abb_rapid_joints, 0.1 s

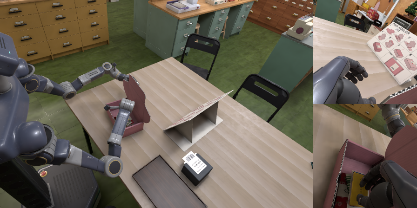R joints 20 55 -58 84 62 -78 -22, 508 9 79, -1 0 -100, 37 93 0, 16, tips 15 32 124, 21 62 125, 4 63 125, -12 63 122, -27 65 109. L joints 29 47 -24 55 82 -67 4, 656 163 119, -3 -91 -42, -100 3 0, 45, tips 15 -17 125, 21 -77 125, 4 -77 125, -12 -78 122, -27 -80 110. Torso joints 466. Base. Camera 197 -702 992, 43 55 -71, 85 -52 11
T_ROB_R: MoveAbsJ [20.0,54.7,-58.2,84.4,62.2,-77.6,-21.6], vmax, fine, tool0;
T_ROB_R: g_MoveTo 15.5;
T_ROB_R: Set_thumb [15.1,31.6,124.3];
T_ROB_R: Set_index [21.1,61.7,125.2];
T_ROB_R: Set_middle [4.0,62.6,125.3];
T_ROB_R: Set_ring [-12.3,63.4,121.9];
T_ROB_R: Set_little [-27.2,64.7,109.4];
T_ROB_L: MoveAbsJ [29.3,47.1,-24.2,55.3,81.6,-67.1,4.2], vmax, fine, tool0;
T_ROB_L: g_MoveTo 45.5;
T_ROB_L: Set_thumb [15.0,-16.5,124.6];
T_ROB_L: Set_index [20.8,-76.9,125.1];
T_ROB_L: Set_middle [4.2,-77.1,125.3];
T_ROB_L: Set_ring [-12.4,-77.6,121.8];
T_ROB_L: Set_little [-27.2,-80.0,109.6];
Set_torso [465.7];
Set_base [0.0,0.0,0.0];

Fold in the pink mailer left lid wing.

T_ROB_R: MoveAbsJ [20.3,53.0,-58.9,83.9,61.2,-76.2,-22.8], vmax, fine, tool0;
T_ROB_R: g_MoveTo 15.8;
T_ROB_R: Set_thumb [15.2,31.3,124.3];
T_ROB_R: Set_index [21.1,61.8,125.2];
T_ROB_R: Set_middle [3.8,63.0,125.4];
T_ROB_R: Set_ring [-12.3,63.3,121.9];
T_ROB_R: Set_little [-27.2,64.5,109.4];
T_ROB_L: MoveAbsJ [29.3,47.1,-24.2,55.2,81.6,-67.1,4.0], vmax, fine, tool0;
T_ROB_L: Set_thumb [15.1,-15.9,124.6];
T_ROB_L: Set_index [20.8,-77.0,125.2];
T_ROB_L: Set_middle [4.4,-77.5,125.2];
T_ROB_L: Set_little [-27.2,-80.2,109.6];
Set_base [0.1,-0.1,0.0];
